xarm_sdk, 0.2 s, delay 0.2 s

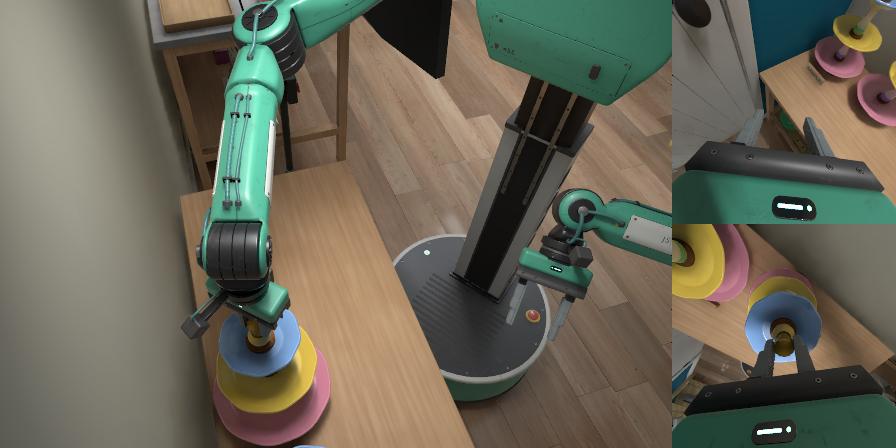R 745 -151 320, -1 -2 -100, 19 -98 2, 27. L 437 195 259, 70 17 -70, 23 -97 -1, 59. Base. Camera 956 170 1051, -48 -37 -79, -62 79 1
right.set_servo_cartesian([744.5, -150.6, 320.0, 179.0, 0.9, 10.9])
right.set_gripper_position(210)
left.set_servo_cartesian([436.6, 195.4, 259.4, -179.6, -45.8, 12.9])
left.set_gripper_position(459)
base.move(0.0, 0.0, 0.0)

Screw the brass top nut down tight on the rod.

right.set_servo_cartesian([744.9, -150.5, 320.8, 178.7, 0.4, -32.9])
right.set_gripper_position(2)
left.set_servo_cartesian([436.6, 195.4, 259.4, -179.5, -45.8, 12.8])
